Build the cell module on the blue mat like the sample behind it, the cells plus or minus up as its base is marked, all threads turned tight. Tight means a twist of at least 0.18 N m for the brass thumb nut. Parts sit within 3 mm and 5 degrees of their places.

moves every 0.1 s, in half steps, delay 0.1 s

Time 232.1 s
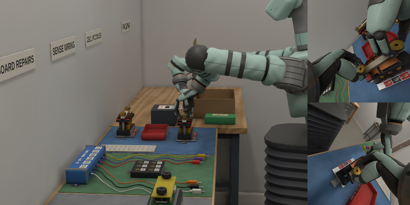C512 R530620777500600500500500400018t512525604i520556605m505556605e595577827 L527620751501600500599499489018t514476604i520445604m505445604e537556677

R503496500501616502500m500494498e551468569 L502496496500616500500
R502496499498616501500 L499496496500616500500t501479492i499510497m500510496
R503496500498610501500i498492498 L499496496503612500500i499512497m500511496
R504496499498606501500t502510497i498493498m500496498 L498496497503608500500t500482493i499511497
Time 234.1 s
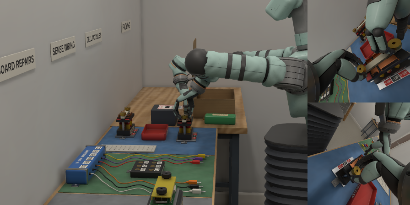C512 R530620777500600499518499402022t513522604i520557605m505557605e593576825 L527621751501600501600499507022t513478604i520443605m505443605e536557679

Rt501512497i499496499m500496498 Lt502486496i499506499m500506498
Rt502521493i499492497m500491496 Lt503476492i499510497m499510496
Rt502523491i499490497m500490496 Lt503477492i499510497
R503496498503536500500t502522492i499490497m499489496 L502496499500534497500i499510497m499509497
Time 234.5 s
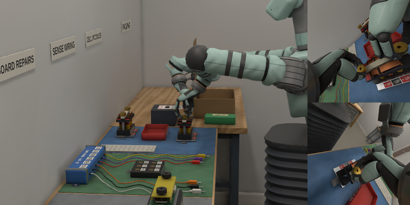C512 R530620777500600500525499403017t513526604i520555605m505556605e590576821 L527620751499600500599501515017t512476604i520445605m505446604e537554684

R503496500503584500500t501519493 L502496499500582497500t502480493i499509498m500507498
R503496500500608500500t501518494i498492498m499490497 L503496498500610500500t502483494i499508498m500506498e497550395
R503496500500616500500t501515495i499494499m500493498 L503498498500616500500t501486496i499506499m501505499
R503496500501614502500t500512496i499495499m501494498 L502498499500614500500t501491498i499505499m501504499
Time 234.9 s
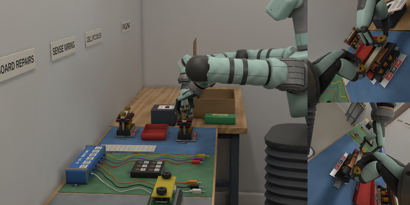C512 R530620777501600501463501407017t513526604i520555605m505555605e599575833 L527620751500600499589499454017t513474604i520444605m504445604e536561670

R503498500500608503500t500509497i499496499m501495498 L500496497502610499500t500494499i499503499m501503499
R502498499498606501500t500506498i499498499m500497499e502454499 L500498497502608499500t500497499i499502499m500502499
R502498499500604500500t500505499 L500498500502606499500t500499499m500501499
R500496500500606500500t500503500i500499500m500498500 L500498500502608499500i500502500m500501500
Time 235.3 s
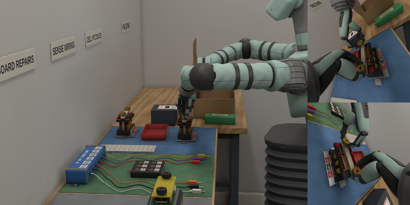C512 R531620777501600501404501473019t513525604i520556605m505556605e602561837 L527620750500600499516499401019t513475604i520443605m505444605e538566656

R500496500498612501500t500501500i500499500m500499500 L501498502502612499500t500499500i500501500
R500496500500580503500t500500499i500501500m500501500 L501496502502578499500t500500501i500499500m500499500
R500496500501490502500t500500499m500502500 L503498500501490502500t500501500
R503496500500418500500t501500500i500503500m500503500 L504498499498416501500t500502500i500498500m500498500
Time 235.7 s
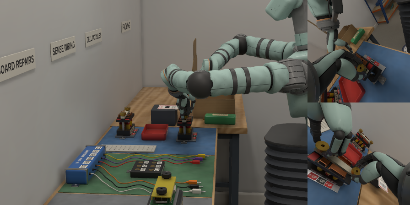C512 R530620776500600500401500516022t512521604i520557605m505557605e598558831 L527621750500600499474499404021t513476605i520441605m505443605e538571659

R507496502499394498500t501500500i500503500m500503500 L506494501500394500500t500503500i500498500m500497500
R505498504497392500500t500499500 L506494501503394500500t500504500i500496500m500496500
R500498503497394500500t500497500m500502500 L504496502503394500500t500504500i500498500
R497496502498394501500 L501498502501392502500m500499500
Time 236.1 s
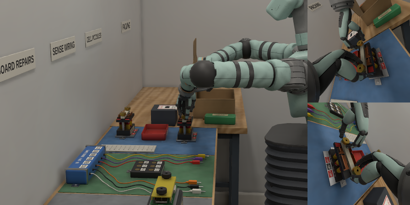C512 R531621777501600502414502449026t513521604i520560605m505560605e603563838 L527620750500600499542499409027t513479604i520439605m505440605e539564656

R497496500496390501500 L501496502501390502500i500501500
R500496500496386501500t500501500m500498500 L502494503501386502500t500498500i500503500m500501500
R502496499496384501500t500504500i500497500m500495500 L501496502500384500500t500495500i500506500m500504500
R502496496498388501500 L501496502498388501500e505454614
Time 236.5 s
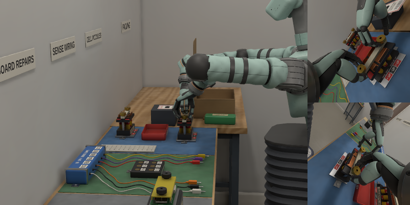C512 R530620777501600500482501402027t513520604i520560605m505560605e599574833 L527621751501600501596499472028t513480604i520440606m505440605e536560669

R504496495500428503500 L502494499497428502500i500504500m500504500
R505496496501480502500t499500500i500501500 L502494499498478501500t501496499i500502499m500501500
R504496499502540499500t500509498i499497499m500496498e520512527 L504496499499538498500t501487496i499505498m500503498
R503498500503590498500t501513496i499495499m500494497 L504498499499590498500t502479493i499509497m500507497
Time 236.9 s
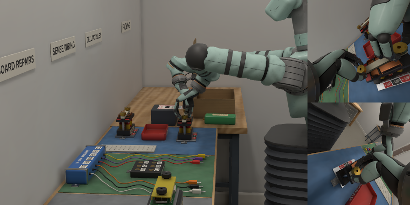C512 R530620777500600500519500402022t513522604i520558605m505556605e591576822 L527620751500600500600500509021t513478604i520445605m505444605e537553684

R503498500503612500500t502515496i499493499m499493497 L503498498500612500500t502478492i498510497m500508497
R503496500501616502500t502515495i499493499m499491497 L502496496501616502500t502479492m500508497
R503496500498616501500t503517494i499492498m499490497 L499496496500616500500t501479493i498511497m500510497
R502496499498614501500t503519493i499490497m500490496 L499496496500614500500t501482494i499511497m500509497
